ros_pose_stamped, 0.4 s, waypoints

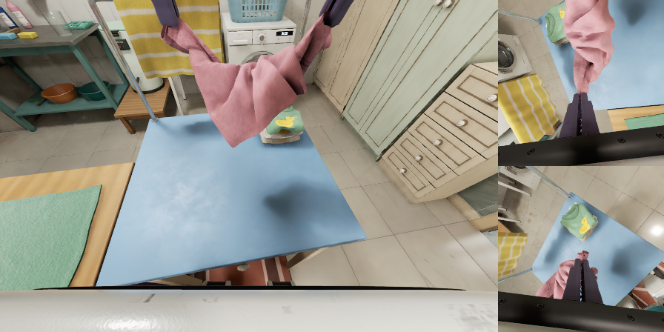R 468 -122 1175, 32 19 -93, -76 -54 -37, 3. L 467 117 1176, 38 7 -92, -92 3 -38, 3. Base. Head 0 52. Camera 145 0 1227, 61 0 -79, 0 -100 0
right_pose: {position: {x: 0.4675, y: -0.1217, z: 1.1750}, orientation: {x: -0.871, y: 0.454, z: -0.101, w: 0.161}}
right_gripper: {position: 0.0032}
left_pose: {position: {x: 0.4668, y: 0.1169, z: 1.1756}, orientation: {x: -0.689, y: 0.697, z: -0.112, w: 0.162}}
left_gripper: {position: 0.0029}
base: {forward: 0.0000, left: 0.0000, turn_left: 0.000}
head: {pan: 0.001, tilt: 0.909}

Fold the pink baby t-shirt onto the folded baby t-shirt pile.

right_pose: {position: {x: 0.4673, y: -0.1199, z: 1.1729}, orientation: {x: -0.854, y: 0.464, z: -0.159, w: 0.176}}
right_gripper: {position: 0.0000}
left_pose: {position: {x: 0.4635, y: 0.1497, z: 1.1738}, orientation: {x: -0.649, y: 0.720, z: -0.145, w: 0.199}}
left_gripper: {position: 0.0000}
base: {forward: 0.0000, left: 0.0001, turn_left: 0.000}
